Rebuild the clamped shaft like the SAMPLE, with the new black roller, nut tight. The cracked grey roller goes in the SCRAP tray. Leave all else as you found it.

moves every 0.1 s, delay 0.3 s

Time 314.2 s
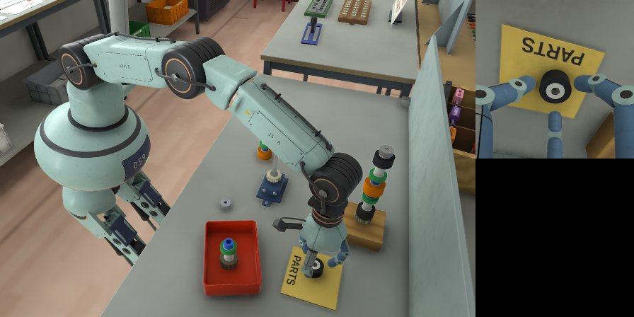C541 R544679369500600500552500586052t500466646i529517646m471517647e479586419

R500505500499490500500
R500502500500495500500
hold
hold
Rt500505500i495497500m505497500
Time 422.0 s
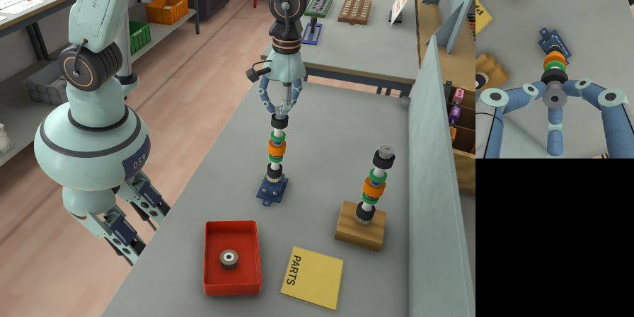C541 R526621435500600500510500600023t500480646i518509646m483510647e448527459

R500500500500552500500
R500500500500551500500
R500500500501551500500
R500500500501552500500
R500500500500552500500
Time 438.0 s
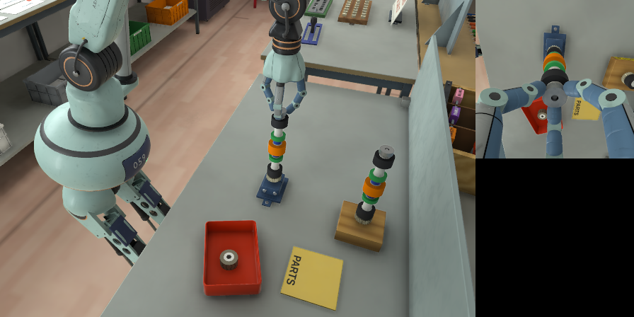C541 R526621435500600500554500416024t500480646i517510647m483509647e449527459

R500499500501552500500
R500500500500552500500
R500500500500553500500
R500500500500551500500
R500500500500552500500
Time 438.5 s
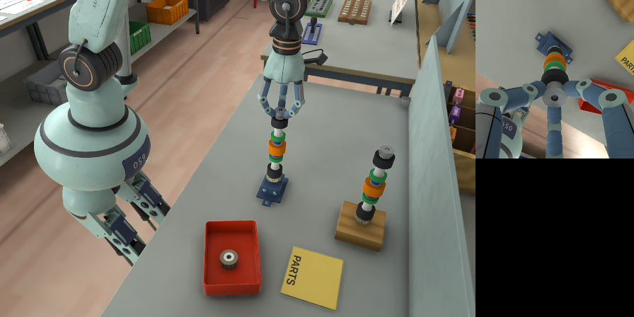C541 R526621435500600500459500409024t500480646i517510647m483509647e449527459

R500500500500552500500
R500500500500553500500
R500500500500548500500t500508497i489495495m510493495
R500500500500532500500t500503499i496498499m503498499
R500499500500514500500t500499500i501501500m499501500
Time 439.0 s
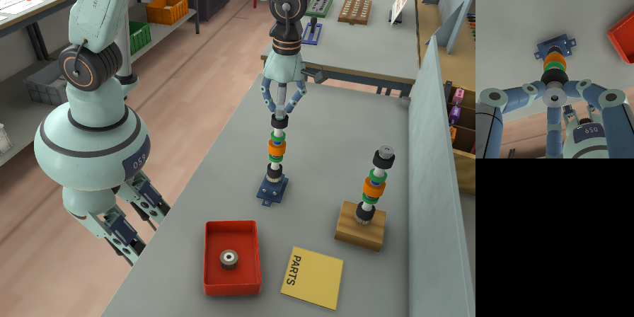C541 R526621435500600500401500484024t500480646i517510647m483509647e449527459

R500500500500504500500t500497500i503502500m497501500
R500500500t500496500i504502500m496502500
hold
Ri502501500
R500500500500496500500
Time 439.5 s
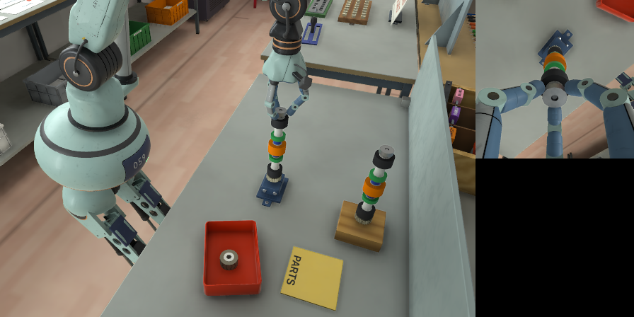C541 R526621435500600500401500514030t500477646i520512647m480511647e449527459

R500500500500478500500
R500500500500458500500
R500500500500450500500t500499500
R500500500500448500500
R500500500500447500500
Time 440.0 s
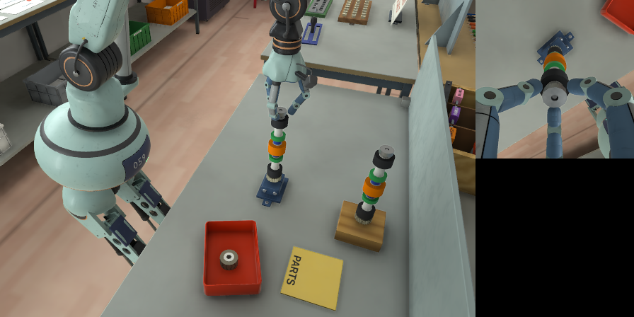C541 R526621435500600500404500472034t500475647i522513647m478512647e449527459

R500500500500448500500
R500500500500448500500
R500500500500448500500
R500500500500449500500
R500500500500449500500
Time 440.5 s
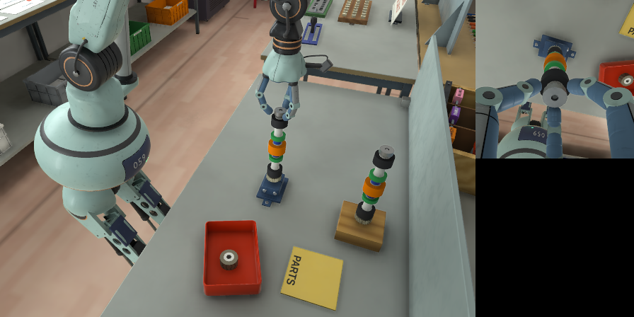C541 R526621435500600500462500407035t500474647i522513647m478512647e449527459

R500500500500448500500
R500500500500448500500
R500500500500448500500
R500500500500449500500
R500500500500448500500
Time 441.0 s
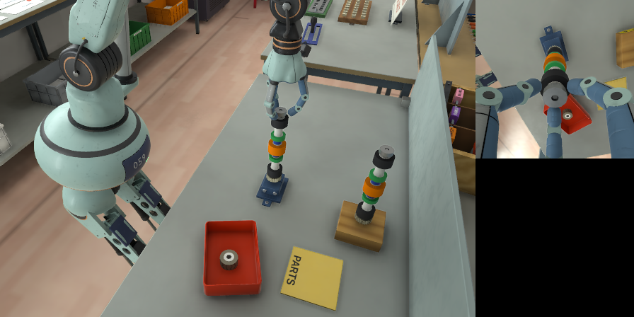C541 R526621435500600500556500417035t500474647i522513647m478512647e449527459

R500500500500448500500
R500500500500449500500
R500500500500448500500
R500500500500448500500
R500500500499448500500
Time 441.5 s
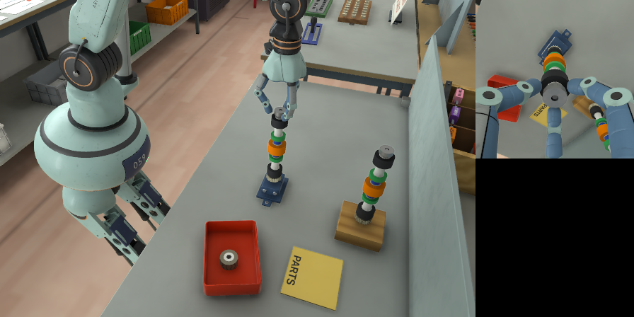C541 R526621435500600500600500501035t500474647i522513647m478512647e449527459

R500500500499449500500
R500500500500448500500
R500500500500448500500
R500500500500449500500
R500500500500447500500
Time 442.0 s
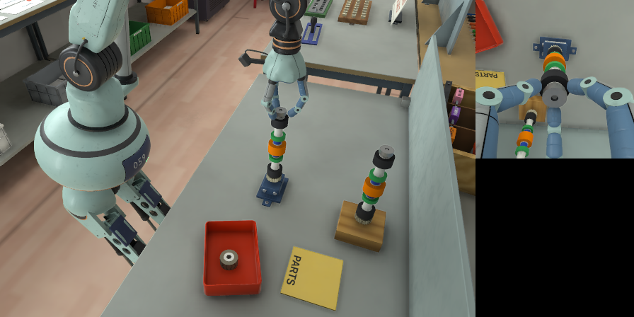C541 R526621435500600500554500584035t500474647i522513647m478512647e449527459

R500500500500448500500
R500500500499448500500
R500500500499449500500
R500500500500449500500
R500500500500451500500t500505500i495497500m506497500
